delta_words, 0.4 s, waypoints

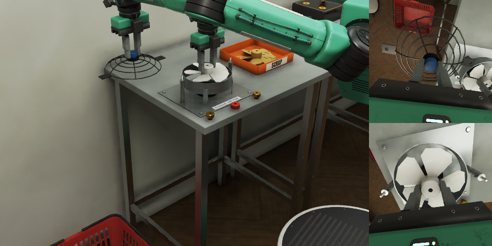R 73 685 1505, 0 100 0, 76 0 65, 41. L -165 602 1424, 1 100 0, 77 -1 64, 27. Base. Camera 789, 0 52 86, 100 0 0

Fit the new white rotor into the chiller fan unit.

R down 21 close 40 L right 0 tipaway 0 close 26 B500500500
